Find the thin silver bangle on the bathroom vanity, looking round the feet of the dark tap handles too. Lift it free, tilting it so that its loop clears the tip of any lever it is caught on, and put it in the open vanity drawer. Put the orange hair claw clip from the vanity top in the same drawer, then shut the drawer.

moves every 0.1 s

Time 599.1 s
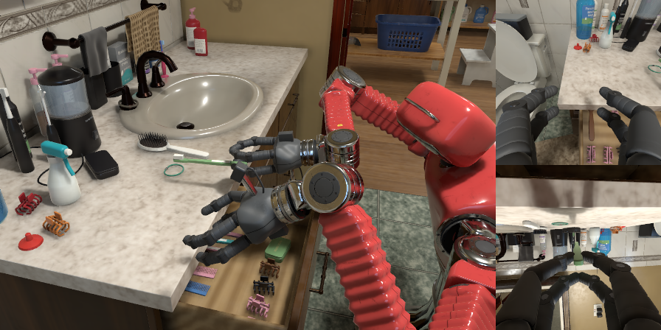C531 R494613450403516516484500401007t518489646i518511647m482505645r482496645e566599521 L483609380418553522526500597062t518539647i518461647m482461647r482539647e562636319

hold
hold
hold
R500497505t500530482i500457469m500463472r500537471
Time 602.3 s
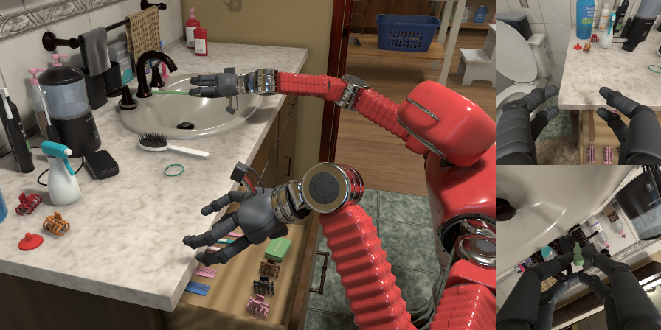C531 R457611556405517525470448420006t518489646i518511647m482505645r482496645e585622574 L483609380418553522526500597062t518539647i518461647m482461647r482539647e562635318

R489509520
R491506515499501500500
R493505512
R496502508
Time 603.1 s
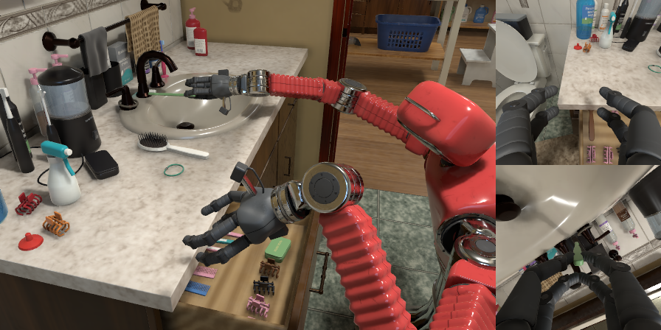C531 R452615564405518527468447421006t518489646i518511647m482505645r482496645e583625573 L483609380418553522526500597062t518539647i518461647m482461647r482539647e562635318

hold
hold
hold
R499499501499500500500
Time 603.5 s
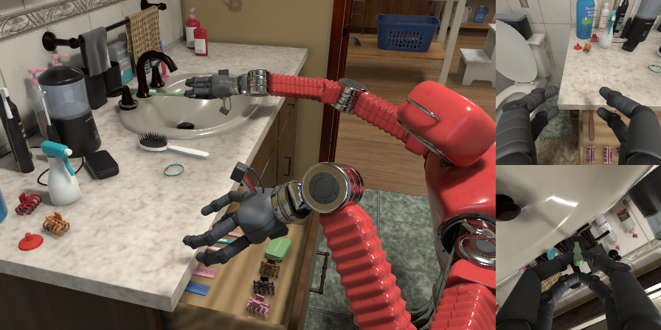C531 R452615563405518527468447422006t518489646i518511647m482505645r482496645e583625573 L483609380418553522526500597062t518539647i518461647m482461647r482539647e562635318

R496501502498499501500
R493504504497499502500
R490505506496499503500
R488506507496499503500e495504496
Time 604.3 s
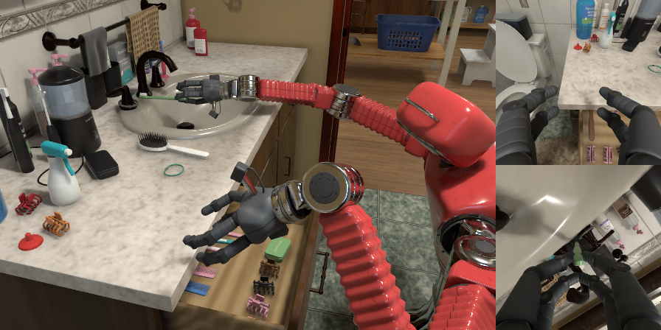C531 R443620568404515523472438426006t518489646i518511647m482505645r482496645e579628569 L483609380418553522526500597062t518539647i518461647m482461647r482539647e562636319

R490502503
R491502502
R491502503
R492502502
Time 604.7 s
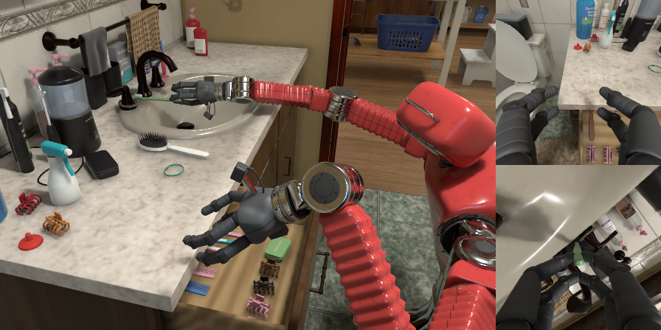C531 R438622569404515523472439426006t518489646i518511647m482505645r482496645e576629565 L483609380418553522526500597062t518539647i518461647m482461647r482539647e562636319

R494500501
R497499501
hold
hold
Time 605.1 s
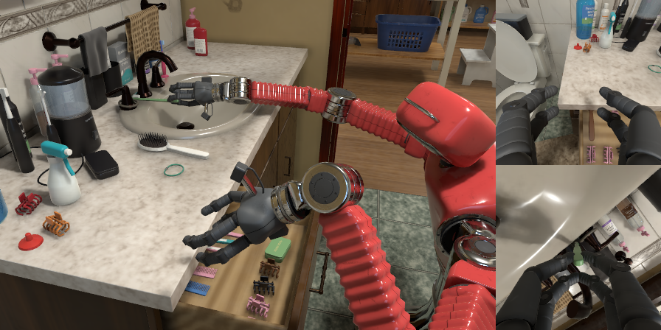C531 R437623569404515523472439426006t518489646i518511647m482505645r482496645e574629563 L483609380418553522526500597062t518539647i518461647m482461647r482539647e562636319

hold
hold
R500498500
R499499499501500500500
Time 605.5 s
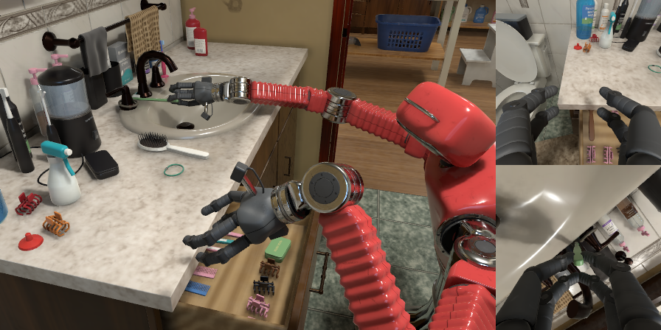C531 R437623570404515523472439426006t518489646i518511647m482505645r482496645e574629563 L483609380418553522526500597062t518539647i518461647m482461647r482539647e562636319

R498499498
R498499498
R499499497499500500500i499455466
R500499496498500501500i499455466
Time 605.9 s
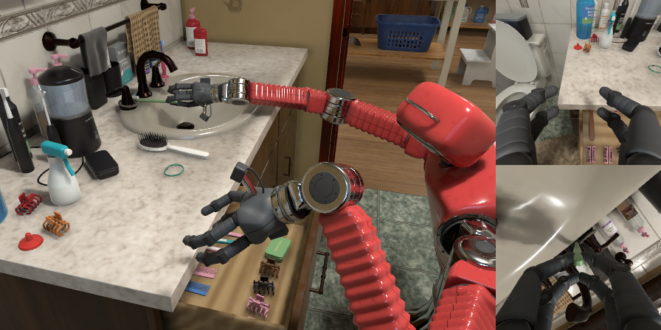C531 R436623569404515523472439426006t518489646i518511647m482505645r482496645e573629562 L483609380418553522526500597062t518539647i518461647m482461647r482539647e562636319

R500498497494500502500i499455466
R500497498490501504500t501530482i499455466
R501497499487501505500i499455466
R501498499486501505500i499455465
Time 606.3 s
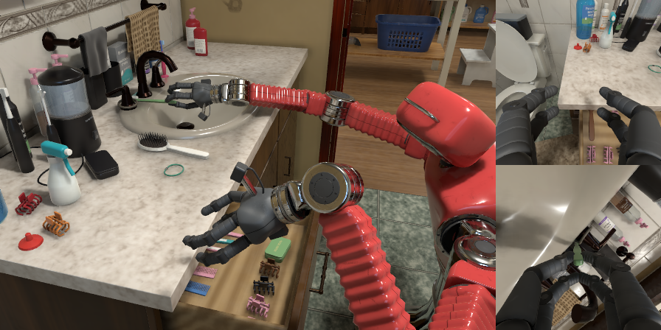C531 R436623568404514522474428435006t519489646i518511647m482505645r482496645e573631562 L483609380418553522526500597062t518539647i518461647m482461647r482539647e562636319

R501497500485502505500i499455465
R501496499486502505500i499455465
R501496499487501505500i499455465
R501495499489501504500
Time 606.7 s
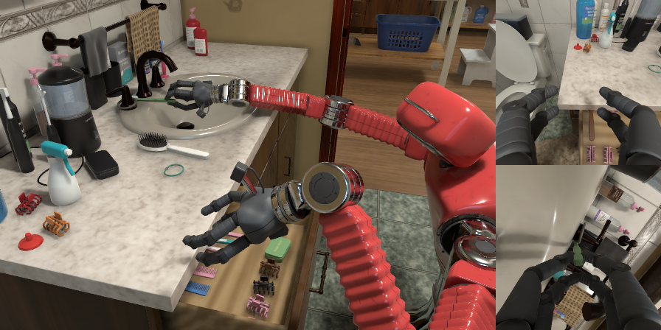C531 R436622568403512522479413454006t519489646i518511647m482505645r482496645e572634562 L483609380418553522526500597062t518539647i518461647m482461647r482539647e562636319

R501494498492501503500
R501494497495500503500
R500496499497500502500e501497500
Re500497499
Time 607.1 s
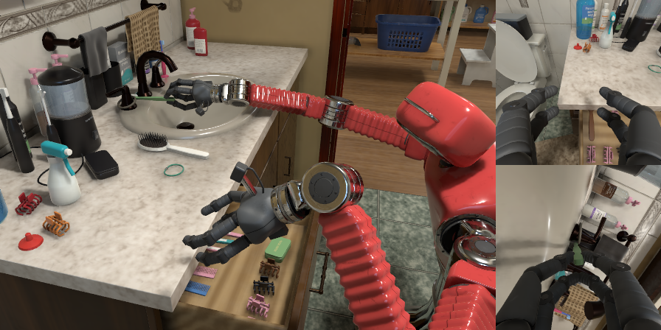C531 R435621567403511522482410461006t519489646i518511647m482505645r482496645e572634562 L483609380418553522526500597062t518539647i518461647m482461647r482539647e562636319

hold
hold
hold
hold
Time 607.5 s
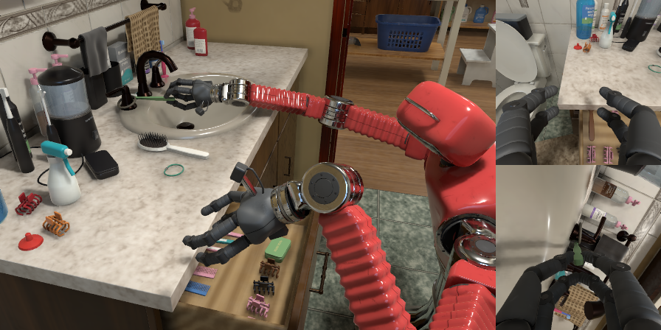C531 R435621567403511522482410461006t519489646i518511647m482505645r482496645e572634562 L483609380418553522526500597062t518539647i518461647m482461647r482539647e562636318

R502497499
hold
R501498500
hold
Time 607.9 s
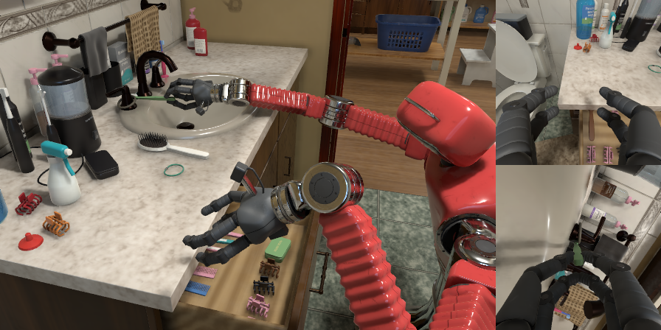C531 R436621567403511522482410461006t519489646i518511647m482505645r482496645e572634562 L483609380418553522526500597062t518539647i518461647m482461647r482539647e562636318

R500497499
R501496499
R501494499
R501493499500500501500
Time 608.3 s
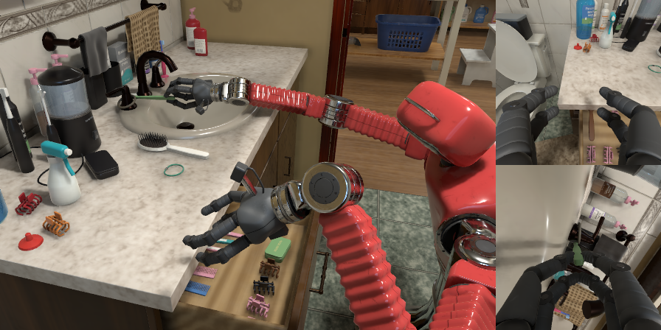C531 R436620567403510522482410461006t519489646i518511647m482505645r482496645e572634562 L483609380418553522526500597062t518539647i518461647m482461647r482539647e562636318

R500492498
R500493498500500501500
R500493499
R500493498500500501500
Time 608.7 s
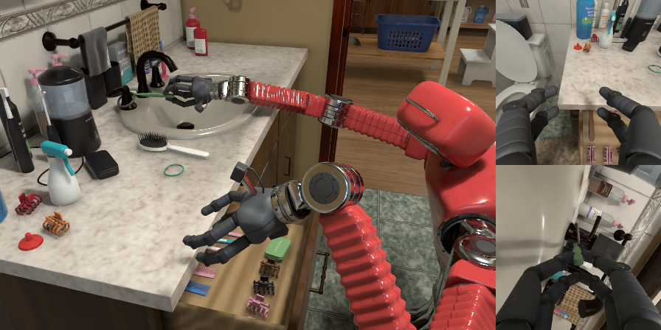C531 R435617566403510522482410461006t519489646i518511647m482505645r482496645e572633561 L483609380418553522526500597062t518539647i518461647m482461647r482539647e562636318

R500492498
R501493498501500501500
R501493498
R500493498500500501500
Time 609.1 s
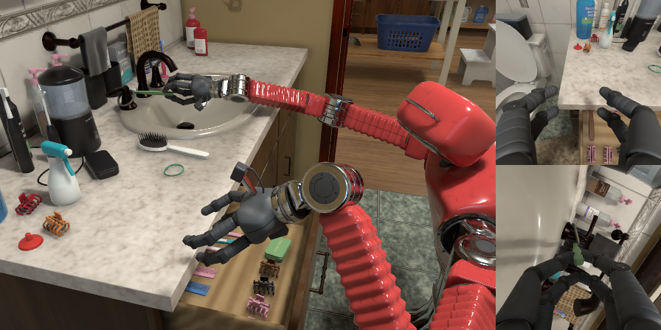C531 R435616566403509522483410460006t519489646i518511647m482505645r482496645e571632560 L483609380418553522526500597062t518539647i518461647m482461647r482539647e562636318

R500492498500500502500
R500493498
R500494498
R500493498501500501500
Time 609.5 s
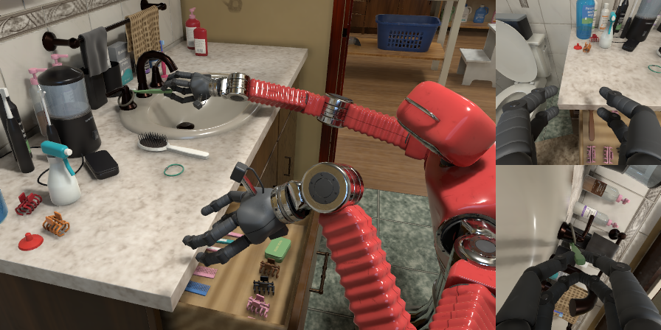C531 R435613565403507522484409460006t519489646i518511647m482505645r482496645e571631559 L483609380418553522526500597062t518539647i518461647m482461647r482539647e562636318

R501495499
R501497500500500501500
hold
hold
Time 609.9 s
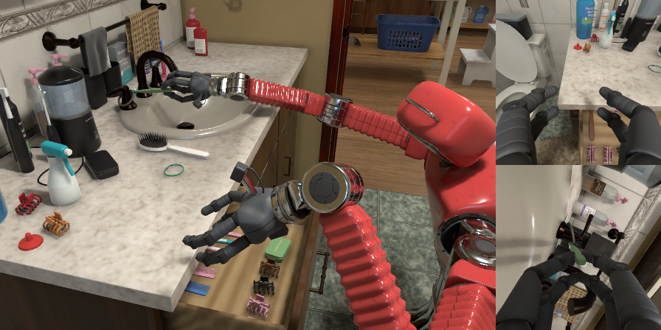C531 R435613565403507522485410460006t519489646i518511647m482505645r482496645e571631559 L483609380418553522526500597062t518539647i518461647m482461647r482539647e562636318

hold
R501499500499500501500
R501500500498500501500
R501501500497500502500
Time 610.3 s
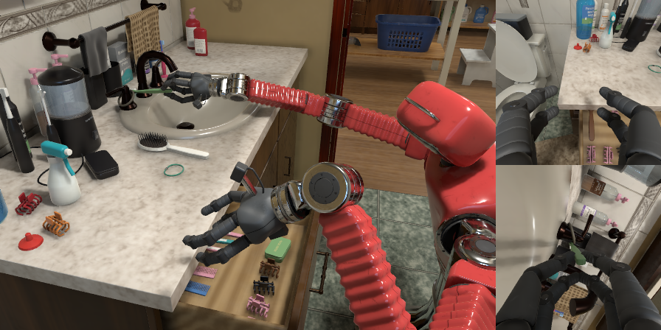C531 R435613565403507522485409462006t519489646i518511647m482505645r482496645e571632559 L483609380418553522526500597062t518539647i518461647m482461647r482539647e562636318

R502501501496500502500
R502502501495500502500t499529482i501455464
R501503501495500502500i501455464
R501504501494500501500i501455464
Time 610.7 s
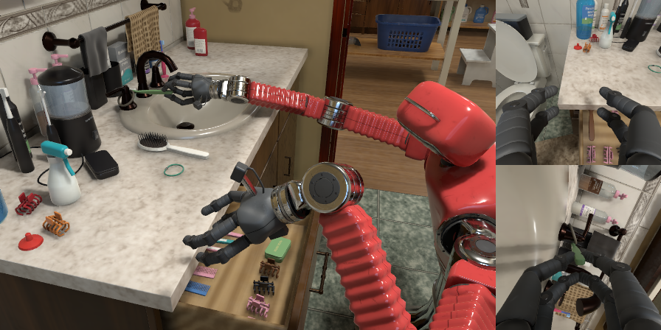C531 R435615565403506522487406468006t519489646i518511647m482505645r482496645e571634560 L483609380418553522526500597062t518539647i518461647m482461647r482539647e562636318

R501503501494500501500t499529483i501455465
R502502501495500502500i502455465
R502503501495500502500i502455464
R501503501495501501500i501454464
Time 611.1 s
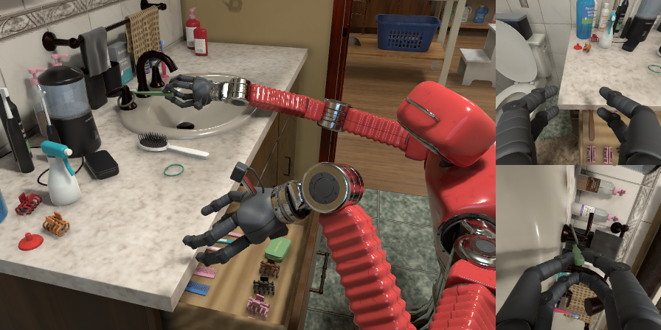C531 R435617566403506522489403477006t517489646i518511647m482505645r482496645e571636561 L483609380418553522526500597062t518539647i518461647m482461647r482539647e562636318

R501501501496501501500t501529483i501454464
R501499500i501454464
R501499500i501455464
Ri501455464
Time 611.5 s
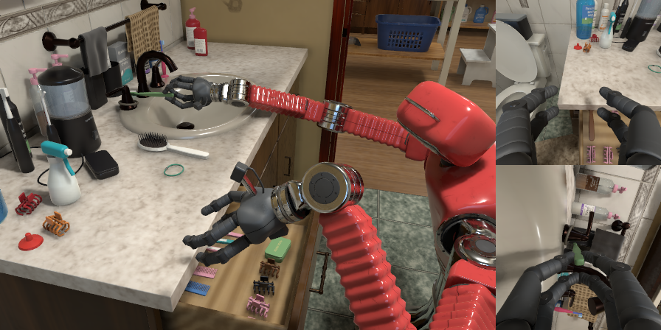C531 R435618566403506522489403480006t518489646i518511647m482505645r482496645e571637561 L483609380418553522526500597062t518539647i518461647m482461647r482539647e562636318

Ri501455464
R501498500i501455464
Ri501455464
Ri501455464
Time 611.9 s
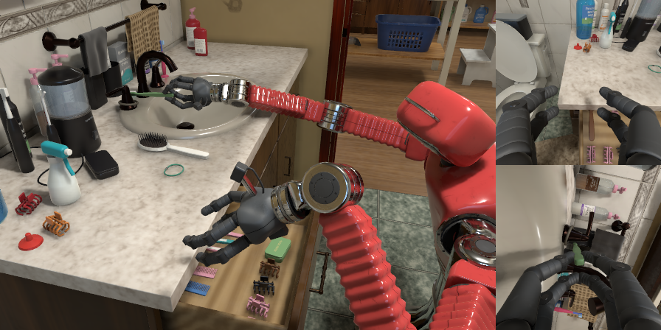C531 R435618566403506522489403480006t518489646i518511647m482505645r482496645e571637561 L483609380418553522526500597062t518539647i518461647m482461647r482539647e562636318

Ri501455464
Ri501455464
R502498502503499498500i501455464
R503499504508498497500i501455464
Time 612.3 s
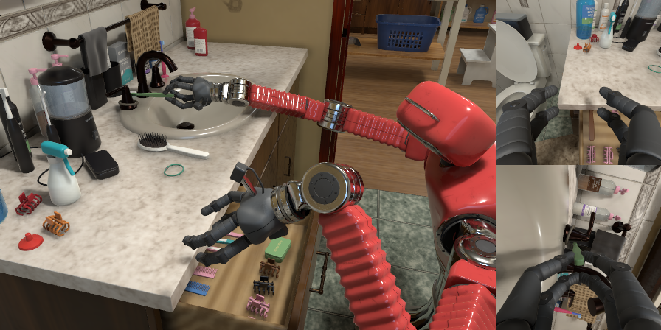C531 R435618567403507521488404476006t518489646i518511647m482505645r482496645e571637561 L483609380418553522526500597062t518539647i518461647m482461647r482539647e562636318

R504499506513498496500i501455464
R504501508516497495500i501455464
R504500508517497494500i501455464e506488507
R504501507518497494500i501455464e506487506
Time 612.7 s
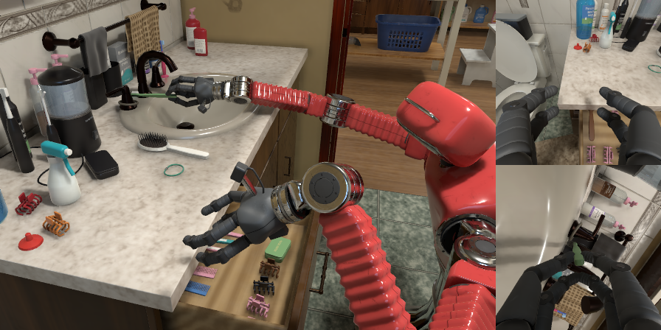C531 R437619570402510520482413454006t518489646i518511647m482505645r482496645e574634564 L483610380418553522526500597062t518539647i518461647m482461647r482539647e562636319

R503501505518497494500i501455464
R502500502518498494500i502455464
R501501500517498493500i502455464
R500501499517498493500i502454464
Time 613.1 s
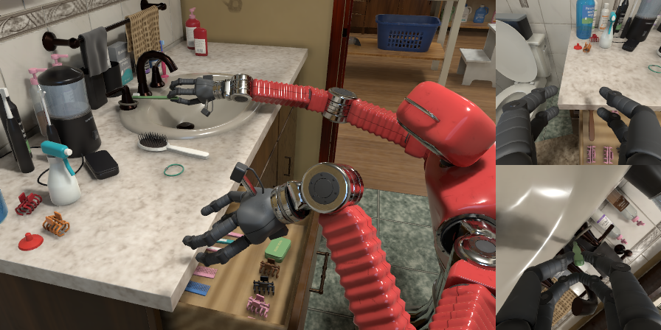C531 R437621571403514519477430432006t518489646i518511647m482505645r482496645e575629564 L483609380418553522526500597062t518539647i518461647m482461647r482539647e562636319

R501501500517498494500i502454464
R501501499518498494500i502455464
R501502499517499494500i502455464
R500501497515499495500i502454464
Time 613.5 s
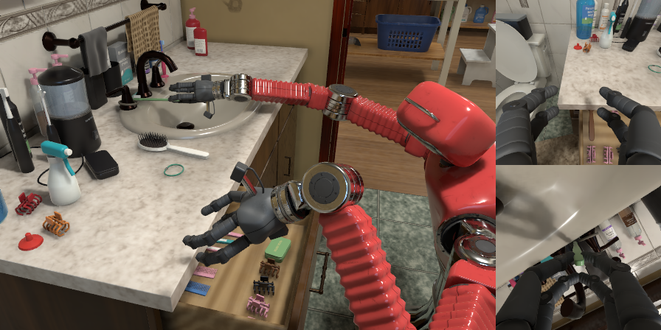C531 R437622570404517521473452416006t518489646i518511647m482505645r482496645e575626564 L483609380418553522526500597062t518539647i518461647m482461647r482539647e562636319

R500500496512499496500i502454464
R500500496508499497500i502454464
R499500496i502455464
R499499496i502455464
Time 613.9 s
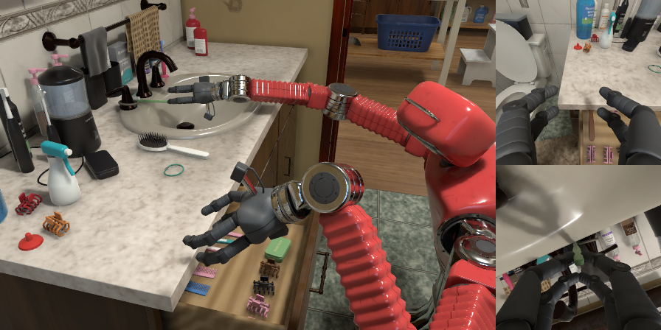C531 R436623569404518521473462412006t518489646i518511647m482505645r482496645e574625562 L483609380418553522526500597062t518539647i518461647m482461647r482539647e562636319

R500498496498500501500i502454463
R500498496496501502500i502454463
R500498498493501503500i502454463
R500499499490501504500i502455464
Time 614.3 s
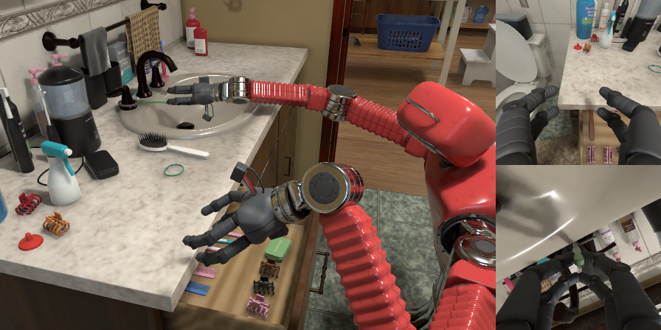C531 R436623568404517521473454415006t518489646i518511647m482505645r482496645e574626562 L483609380418553522526500597062t518539647i518461647m482461647r482539647e562636319

R501498501488501504500i502455463e501503502
R502498501487501504500i502454463
R502497501486501505500i502455463
R501498501486501506500i502455464
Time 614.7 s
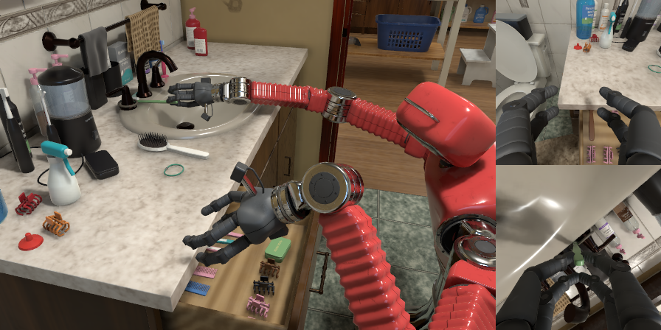C531 R436623568403515520476436427006t518489646i518511647m482505645r482496645e574628563 L483609380418553522526500597062t518539647i518461647m482461647r482539647e562636319

R501498500486501506500i502455464
R501498499485502505500i502455464
R501498500485502505500i502455463
R500498499485501506500i502455463
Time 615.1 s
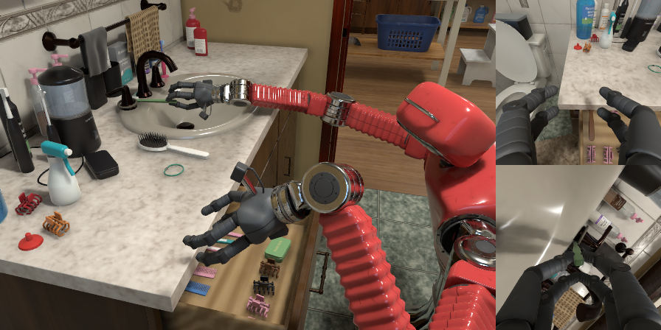C531 R436623568403512519479420443006t518489646i518511646m482505645r482496645e574632564 L483609380418553522526500597062t518539647i518461647m482461647r482539647e562636319

R500498499485501506500i502455463
R501497499485502506500i502455464
R501496498485502506500i502455464
R501496498485501506500i502455464
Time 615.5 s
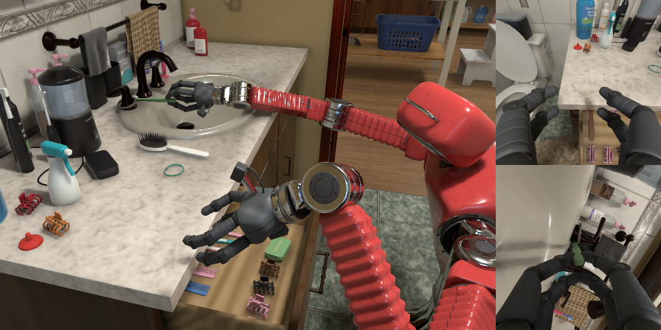C531 R436622567402508519485409461006t518489646i518511646m482505645r482496645e573637564 L483609380418553522526500597062t518539647i518461647m482461647r482539647e562636319

R500497498486501505500i502455463e498506498
R500496499488501505500i502455463
R501497499492501503500i502455463
R501498499496501502500i502455463
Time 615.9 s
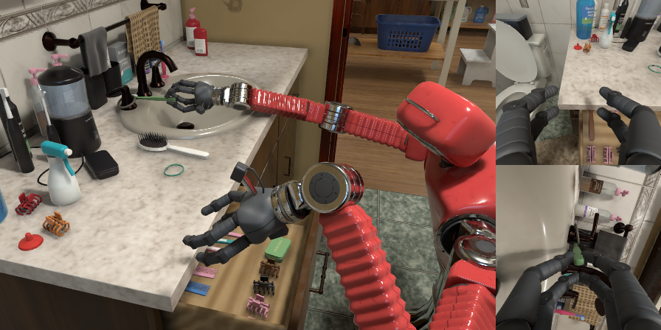C531 R436622567402506519490403479006t518489646i518511646m482505645r482496645e573640563 L483609380418553522526500597062t518539647i518461647m482461647r482539647e562636319

Ri502455463
Ri502455463
Ri502455463
Ri502455463
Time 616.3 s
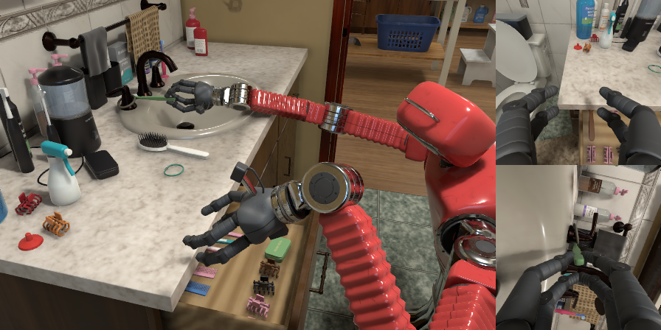C531 R436622567402505520491403479006t518489646i518511646m482505645r482496645e573640563 L483609380418553522526500597062t518539647i518461647m482461647r482539647e562636319

Ri502455463
Ri502455463
Ri502455463
Ri502455463
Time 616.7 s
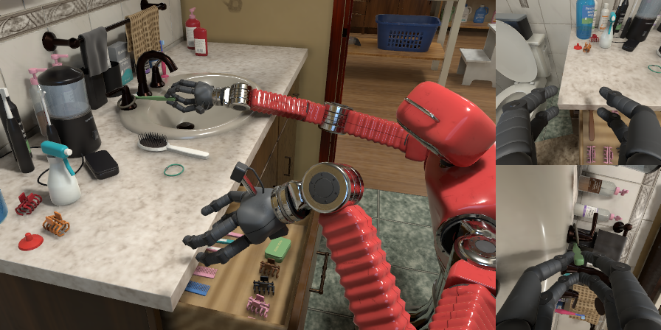C531 R436622567402505520491403479006t518489646i518511646m482505645r482496645e573640563 L483609380418553522526500597062t518539647i518461647m482461647r482539647e562636319

R500496499i502455463
R500494498i502455463
R499493497i502455463
R499493498500500501500i502455463
